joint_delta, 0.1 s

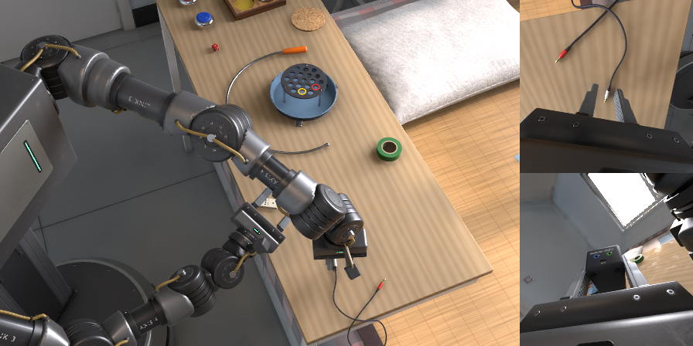R joints 46 -10 -67 62 -3 13 -114, 569 294 167, 30 94 18, 87 -20 -45, 55. L joints 91 2 -139 32 -58 37 -114, 716 245 42, 7 3 -100, -91 -42 -7, 30. Torso joints 706. Camera 834 -395 1381, -23 49 -84, 92 40 -2

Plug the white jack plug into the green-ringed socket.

R500500500500501501500490 L497501504504503493501500
